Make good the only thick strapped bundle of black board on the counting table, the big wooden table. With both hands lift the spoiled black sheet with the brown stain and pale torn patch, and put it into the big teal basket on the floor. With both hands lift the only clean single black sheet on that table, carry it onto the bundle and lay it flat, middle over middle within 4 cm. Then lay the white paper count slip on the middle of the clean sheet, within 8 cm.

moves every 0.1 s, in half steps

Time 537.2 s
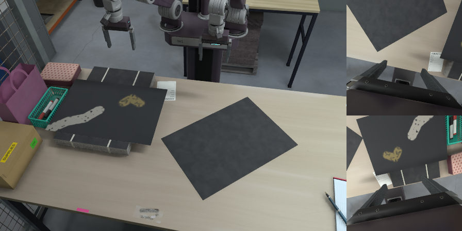C550 R425711536500600500402500521110e454670586 L533723522500600500402500520110e559655580

R502498501500500500490 L502498501500500500490
R495502501496504495500 L496504500501500505500
R480508502489508491500 L483512497503502514500
R461516502480514483500 L467522492507504523500
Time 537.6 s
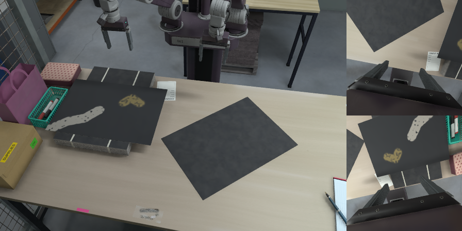C550 R422713536505600495403506524100e452670587 L530725521493600502403493521100e559656579

R445524502473518474500 L454530486510506534500
R434532500468522471500 L448534485511506540500
R429536501467526470500 L449534483511504540500
R430536507466526472500 L451534484511502540500
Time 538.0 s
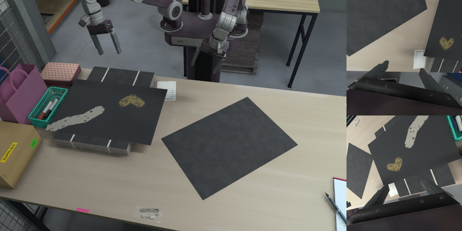C550 R408720536524593471413533536100e440672595 L519733517468594511409466523100e560660572

R431536509466526475500 L453534485511500540500
R432536512466528475500 L454534486511498540500
R433536513466528475500 L456532487511498540500
R438534516466528475500 L457532490511498540500
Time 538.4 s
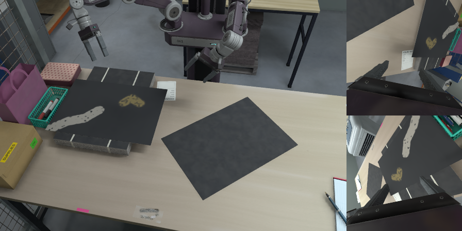C550 R394728538532577445429558540100e429677604 L509740514443580518422440519100e562667563

R444532519468530476500 L459530491509496538500
R447530521468530476500 L459530494509496538500
R454528521468530476500 L460530497510496537500
R459526522468530476500 L462530498510494537500
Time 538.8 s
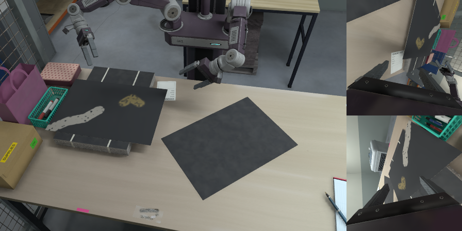C550 R384734541532558425448577538100e422683612 L501746513426563521438423513100e563676555

R461524521469532478500 L461530499509494536500
R461524521469532478500 L460530504507492535500
R460526520470532477500 L461530507507492535500
R457532521470534477500 L461528507507492535500
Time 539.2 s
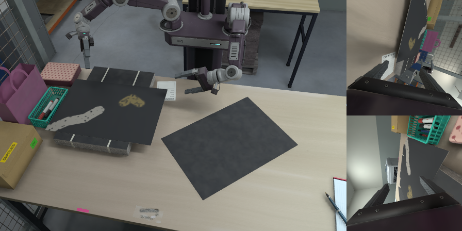C550 R373741546518532407474593527100e417689619 L491753513410539520462408505100e562686549

R454540521471534478500 L460528508506492536500
R451550522472534481500 L460528511506492536500
R450560521471536482500 L461528514503490537500
R454562518474532484500 L466524514502490532500
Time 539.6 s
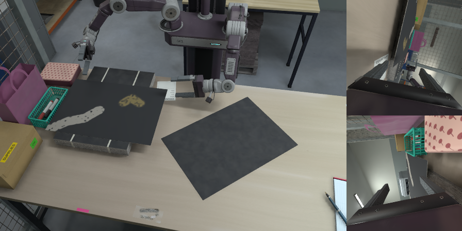C550 R363753550497510401493599510100e412701623 L483760515402513515487401500100e559700545

R463558518480526487500 L476518513500490526500
R476544513484518492500 L485510509500492519500
R486532508489512495500 L490508508501496514500
R492518505494508499500 L494504506499498509500
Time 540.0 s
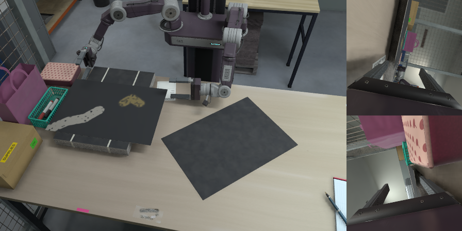C550 R357762552486500401500600500100e410714624 L479762517401501511499400500100e556708544

hold
hold
hold
R503498499
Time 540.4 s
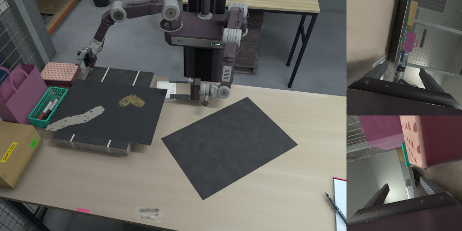C550 R357762552485500401500600500100e410715625 L479762517401500510500400500100e556709544

hold
L503496502
hold
hold
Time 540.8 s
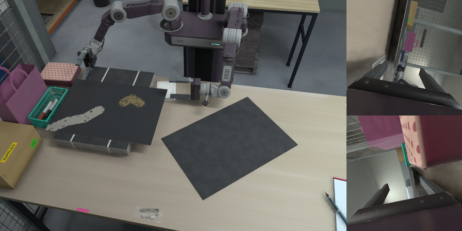C550 R357763552485500401500600500100e410715624 L479762517401500510500400500100e556709544

R501496498 L499498502
R498496485 L485498505
R497496467 L468498506
R495498455 L454500507
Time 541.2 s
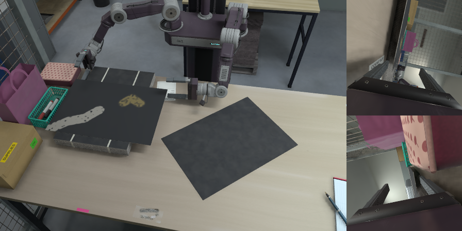C550 R356762548485500401500600500100e410716622 L475762517401500510500400500100e553709545

R494496449 L449500506
R494496456500500500500 L457498509502500501500
R498496468 L468496506
R500496484
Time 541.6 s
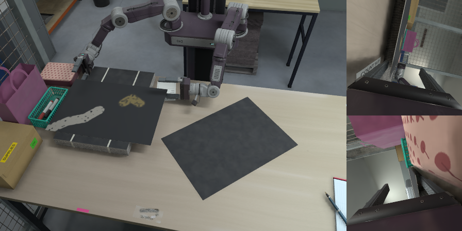C550 R355762538486500401500600500100e411719617 L465762518401500511500400500100e548711546

L497498501
hold
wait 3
R503496502
R503494502
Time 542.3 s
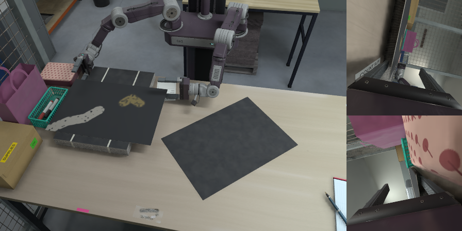C550 R355762538485500401500600500100e411719616 L465762518401500510500400500100e547711546

hold
R503496502
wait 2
R502498501500500500460 L502498501500500500460
R502498501500500500460 L502498501500500500460
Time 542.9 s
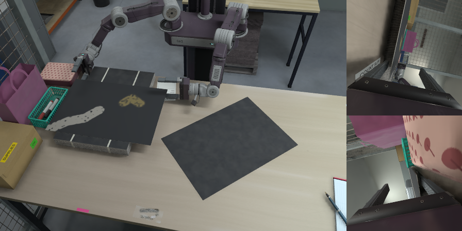C550 R355762538485500401500600500100e411719617 L465762518401500510500400499100e547711546

R503496502500500500460 L503498502500500500460
R503496502500500500460 L503498502500500500460
R502496501500500500460 L502498501500500500460
R502496501500500500460 L502498501500500500460
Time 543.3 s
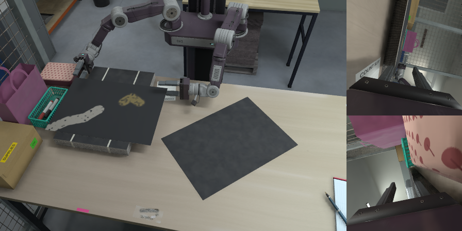C550 R355762538485500401500600500040e411719617 L465762518401500510500400499040e547711546

R502496501498500499460 L501498503500500500460
R503496502500500500476 L502498504499500502476
hold
R503496502499500502500
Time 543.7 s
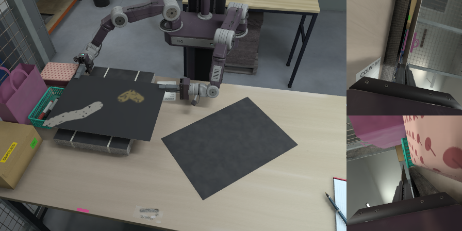C550 R355762538485501401500600501002e411718617 L465762519401499510500400499002e547711546

hold
hold
hold
R504480505505500499500 L506478506505500499500
R508460510514498497500 L511456513514498497500
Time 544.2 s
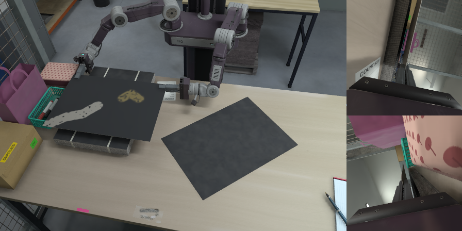C550 R355761539485503401501600502002e411716617 L465761519401500510500400497002e547709547

R516436519522498495500 L519432526522498495500
R525420527527496493500 L526416535527498493500
R533410534529496494500 L533408539529500494500
R537410539526498495500 L539410540529500494500
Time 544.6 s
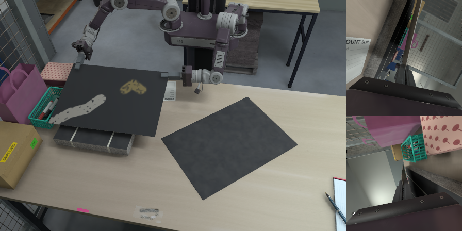C550 R358749543487520403505598520002e416690619 L469748524400503508496402480002e550690551

R541414544525498497500 L542416542526502495500
R543416548524498498500 L546422544525504497500
R548420553523500497500 L549426546523504497500
R551422555523500497500 L551430547523504497500
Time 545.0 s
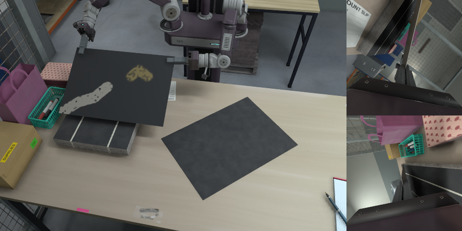C550 R367732552487540409508592539002e431667624 L477731533400504509493408461002e557672560

R554426557520500498500 L552432548522504499500
R556430558520500498500 L555436548522506499500
R558432559521500496500 L559438550522506499500
R561434558523500497500 L560440551522506499500
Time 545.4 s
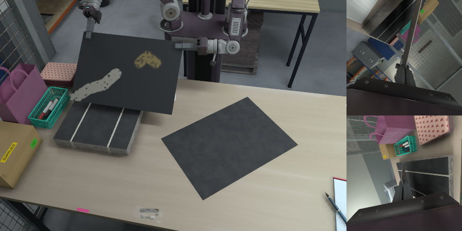C550 R379716566487557419511582556002e448654628 L489716544401505511490418444002e564660571

R561436561523500497500 L560442551522506499500
R563438562523502497500 L563442550523506497500
R565440563523502497500 L565444551524506498500
R567442562524502496500 L566446552524506498500
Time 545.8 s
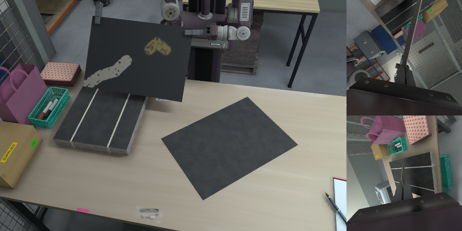C550 R392703579487570430514571569002e464648631 L502705555401505515486429431002e572652584

R569446563525502497500 L568448553525504497500
R572448563526502495500 L571452553527504498500
R574454564528502496500 L574458552530504497500
R576462563531502495500 L575466553531504495500
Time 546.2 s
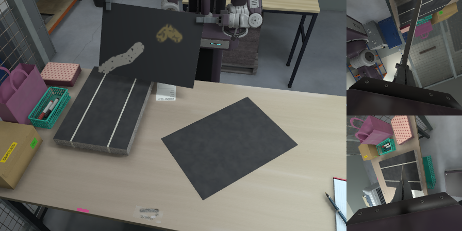C550 R405694591489582444518558580002e478646632 L514696565402505518483443420002e576647598

R577480559532502494500 L575482550534504495500
R572500551534502495500 L572502544534504495500
R560534532532500494500 L561536530531502495500
R546564514528498496500 L548566518528500496500
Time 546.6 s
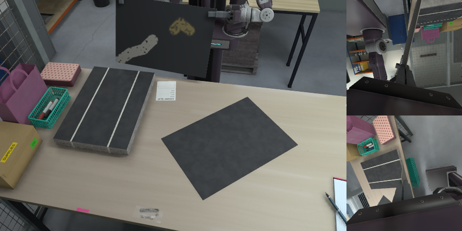C550 R422693603492594468522533592002e488646633 L531697576402505521478466408002e579647601

R523586493521498496500 L528586503523498497500
R505594480512496496500 L510592492514498499500
R494582475505496499500 L497580486507498500500
R490564478501496498500 L494564487
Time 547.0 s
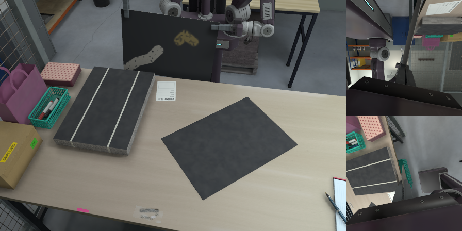C550 R425712600494597478521522595002e489646635 L534715575402505520479477405002e589654584

R492546483 L495546490503498499500
R493530489 L497532493
R497514493499498497500 L498516496
R499504497
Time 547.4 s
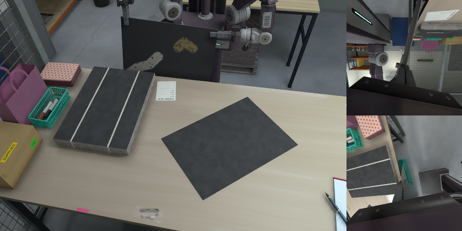C550 R423719597495598479520522595002e486646634 L533722573402505520480478404002e592659576

hold
hold
hold
R500500500 L502500501
R500506500e498508499 L502506501e502508501
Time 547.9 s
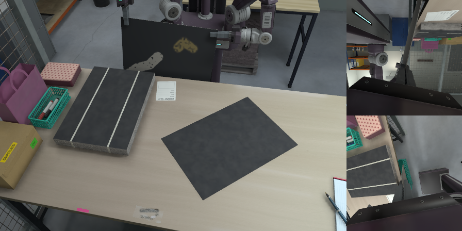C550 R424719597495598479520522595002e486646634 L533722573402505520480478404002e592659576

R500514500e500516500 L500514500e500516500
R500522500e500526500 L501524498e500526500
R500530500e500532500 L501530498e502532501
R500538500e500538500 L502538501e502540501
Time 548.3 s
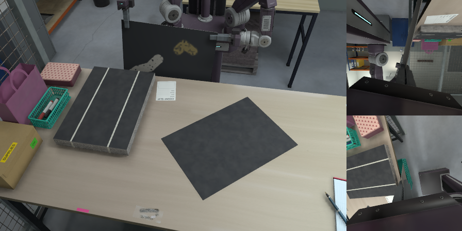C550 R424724597495598479520522595002e486651634 L533728573402505520480478404002e592664576

R500544500e498542499 L502546501e504546498
R500550500e498544499 L502552501e505552491
R500548500e498544499 L501550498e504548493
R500546500e498542499 L500546500e502546497
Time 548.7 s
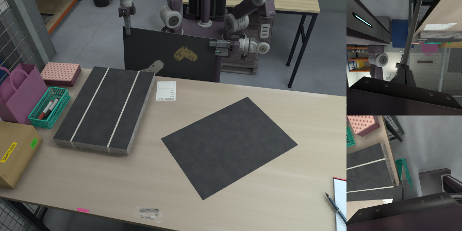C550 R424735597495598479520522595002e486660634 L533738573402505520480478404002e592674575

R500542500e500542500 L500542500e501544498
R500540500e500542500 L502542501e502542501
R500538500e500542500 L502538501e501540503
R500540500e500542500 L502540501e502542501
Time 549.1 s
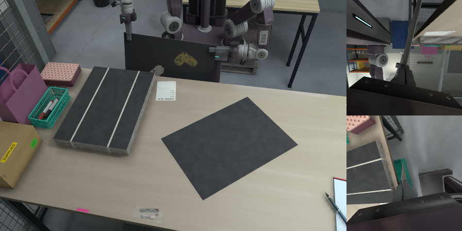C550 R424744597495598479520522596002e485669634 L533747573402505520480478404002e592683575

R500538500e500542500 L500540500e499540502
R500540500e500542500 L500542500e500544500
R500540500e500542500 L501540498e499542502
R500542500e500542500 L502542501e500542500
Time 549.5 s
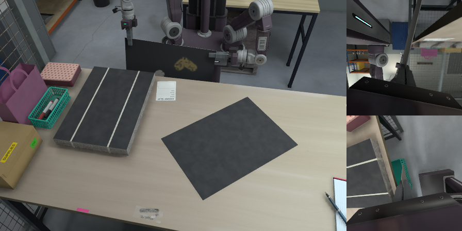C550 R424753597496598479520522595002e485678634 L533756573402505520480479404002e592692575

R499540502e500542500 L502542501e502542501
R499540502e502542501 L500540500e501542503
R500542500e500542500 L501542498e500542500
R500540500e500542500 L502540501e502542501
